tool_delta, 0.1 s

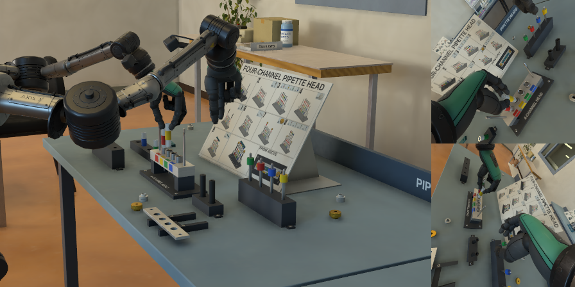R 2 328 1562, 0 100 1, 8 -1 100, 33, tips 15 23 124, 24 71 125, 6 71 125, -10 40 66, -22 39 60. L -119 394 1765, -1 100 0, -100 -1 -1, 9, tips 15 -33 124, 24 -56 126, 6 -58 125, -10 -41 63, -21 -40 57. Base. Camera 548, 0 24 97, 100 0 0

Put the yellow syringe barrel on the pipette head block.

R500500500500500500501t499500500i500499500m500500500r499500500l501499499 L500500501500500500491t500497499i500501500m500501499r500500500l500500500 B500500500
